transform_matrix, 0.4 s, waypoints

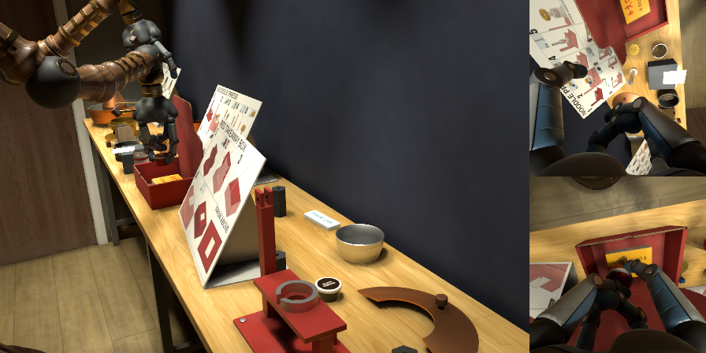R 673 62 136, 0 0 -100, 83 56 0, 0, tips 0 17 152, 31 0 186, 0 -24 111, -31 0 186. L 751 286 344, 31 3 -95, -89 -36 -30, 0, tips 0 -17 151, 83 0 179, 0 24 112, -82 0 179. Base. Camera 338 -1388 566, 40 85 -34, 90 -44 -6
right matrix: -0.560 0.828 0.002 0.673 0.828 0.560 -0.004 0.062 -0.004 0.000 -1.000 0.136; gripper: 0.000; thumb: 0.000 0.017 0.152; index: 0.031 0.000 0.186; middle: 0.000 -0.024 0.111; ring: -0.031 0.000 0.186
left matrix: 0.350 -0.886 0.305 0.751 -0.934 -0.357 0.034 0.286 0.079 -0.297 -0.952 0.344; gripper: 0.000; thumb: 0.000 -0.017 0.151; index: 0.083 0.000 0.179; middle: 0.000 0.024 0.112; ring: -0.082 0.000 0.179
base: 0.000 0.000 0.000

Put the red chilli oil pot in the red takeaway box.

right matrix: -0.560 0.828 0.002 0.671 0.828 0.560 -0.004 0.063 -0.005 -0.001 -1.000 0.099; thumb: 0.000 0.021 0.148; index: 0.026 0.000 0.185; middle: 0.000 -0.026 0.114; ring: -0.026 0.000 0.185
left matrix: 0.350 -0.886 0.306 0.751 -0.934 -0.357 0.034 0.287 0.079 -0.297 -0.952 0.344; thumb: 0.000 -0.022 0.146; index: 0.082 0.000 0.180; middle: 0.000 0.026 0.114; ring: -0.083 0.000 0.180
